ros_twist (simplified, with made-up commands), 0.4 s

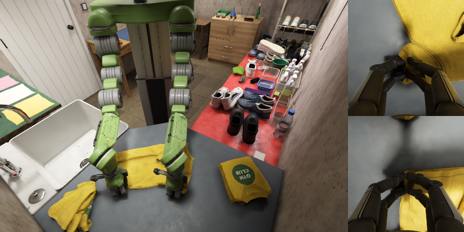R 661 -97 873, 1 1 -100, -98 -21 -1, 0, tips 18 -9 144, 18 7 143, -18 8 144, -18 -7 143. L 671 150 873, 0 0 -100, -95 31 0, 0, tips 19 8 143, 18 -6 143, -18 -7 143, -18 7 143. Base. Camera 980 177 1621, -72 -4 -69, -1 100 -5

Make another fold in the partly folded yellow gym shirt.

right_twist: {linear: {x: -0.005, y: -0.002, z: 0.000}, angular: {x: 0.00, y: 0.00, z: 0.00}}
right_gripper: {position: 0.000}
right_thumb: {thumb_x: 0.000, thumb_y: 0.006, thumb_z: -0.005}
right_index: {index_x: 0.000, index_y: -0.009, index_z: -0.007}
right_middle: {middle_x: 0.000, middle_y: -0.010, middle_z: -0.007}
right_ring: {ring_x: 0.000, ring_y: 0.008, ring_z: -0.007}
left_twist: {linear: {x: -0.006, y: 0.002, z: 0.000}, angular: {x: 0.00, y: 0.00, z: 0.00}}
left_gripper: {position: 0.000}
left_thumb: {thumb_x: 0.000, thumb_y: 0.000, thumb_z: -0.003}
left_index: {index_x: 0.000, index_y: 0.003, index_z: -0.002}
left_middle: {middle_x: 0.000, middle_y: 0.003, middle_z: -0.003}
left_ring: {ring_x: 0.000, ring_y: -0.003, ring_z: -0.003}
cmd_vel: {linear: {x: 0.000, y: 0.000}, angular: {z: 0.000}}
